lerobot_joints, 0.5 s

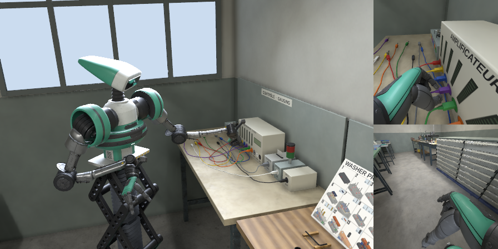R joints -29 18 -36 140 -56 -100 129, 276 -197 91, 60 0 -80, -1 -100 -1, 72, tips 15 -12 123, 15 106 124, 6 43 74, -10 40 66, -22 39 60. L joints 12 34 28 69 -19 -79 124, 355 748 62, 40 42 -81, 79 -61 8, 7, tips 15 -30 124, 16 -62 125, 6 -43 74, -10 -40 65, -21 -39 59. Torso joints 363. Base. Camera 1147 -1099 850, -53 79 -30, 84 54 -5
{"right_j1.pos": -28.7, "right_j2.pos": 17.5, "right_j3.pos": -35.9, "right_j4.pos": 140.0, "right_j5.pos": -55.7, "right_j6.pos": -99.8, "right_j7.pos": 129.1, "right_grip.pos": 75, "right_thumb_x.pos": 15.1, "right_thumb_y.pos": -12.3, "right_thumb_z.pos": 123.0, "right_index_x.pos": 15.4, "right_index_y.pos": 105.5, "right_index_z.pos": 123.8, "right_middle_x.pos": 6.0, "right_middle_y.pos": 43.5, "right_middle_z.pos": 74.3, "right_ring_x.pos": -9.8, "right_ring_y.pos": 40.2, "right_ring_z.pos": 66.3, "right_little_x.pos": -21.5, "right_little_y.pos": 38.6, "right_little_z.pos": 59.9, "left_j1.pos": 12.4, "left_j2.pos": 34.3, "left_j3.pos": 27.8, "left_j4.pos": 68.8, "left_j5.pos": -18.9, "left_j6.pos": -78.5, "left_j7.pos": 123.7, "left_grip.pos": 7, "left_thumb_x.pos": 15.1, "left_thumb_y.pos": -30.4, "left_thumb_z.pos": 123.9, "left_index_x.pos": 15.7, "left_index_y.pos": -61.7, "left_index_z.pos": 124.7, "left_middle_x.pos": 6.4, "left_middle_y.pos": -43.4, "left_middle_z.pos": 73.9, "left_ring_x.pos": -10.0, "left_ring_y.pos": -40.4, "left_ring_z.pos": 64.8, "left_little_x.pos": -21.4, "left_little_y.pos": -39.2, "left_little_z.pos": 58.6, "t1.pos": 362.8, "forward.pos": 0.0, "left.pos": 0.0, "turn_left.pos": 0.0}

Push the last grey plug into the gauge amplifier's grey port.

{"right_j1.pos": -28.7, "right_j2.pos": 17.5, "right_j3.pos": -35.9, "right_j4.pos": 139.9, "right_j5.pos": -55.8, "right_j6.pos": -99.9, "right_j7.pos": 129.0, "right_grip.pos": 74, "right_thumb_x.pos": 14.9, "right_thumb_y.pos": -12.0, "right_thumb_z.pos": 123.1, "right_index_x.pos": 15.6, "right_index_y.pos": 105.6, "right_index_z.pos": 124.2, "right_middle_x.pos": 6.0, "right_middle_y.pos": 43.5, "right_middle_z.pos": 74.2, "right_ring_x.pos": -9.8, "right_ring_y.pos": 40.2, "right_ring_z.pos": 66.2, "right_little_x.pos": -21.3, "right_little_y.pos": 38.6, "right_little_z.pos": 59.9, "left_j1.pos": 5.7, "left_j2.pos": 32.5, "left_j3.pos": 31.5, "left_j4.pos": 81.0, "left_j5.pos": -17.5, "left_j6.pos": -84.3, "left_j7.pos": 121.3, "left_grip.pos": 13, "left_thumb_x.pos": 15.0, "left_thumb_y.pos": -27.3, "left_thumb_z.pos": 124.3, "left_index_x.pos": 14.7, "left_index_y.pos": -67.5, "left_index_z.pos": 125.2, "left_middle_x.pos": 6.4, "left_middle_y.pos": -43.4, "left_middle_z.pos": 74.1, "left_ring_x.pos": -10.0, "left_ring_y.pos": -40.4, "left_ring_z.pos": 65.4, "left_little_x.pos": -21.3, "left_little_y.pos": -39.2, "left_little_z.pos": 59.3, "t1.pos": 362.7, "forward.pos": -0.2, "left.pos": -0.1, "turn_left.pos": 0.1}
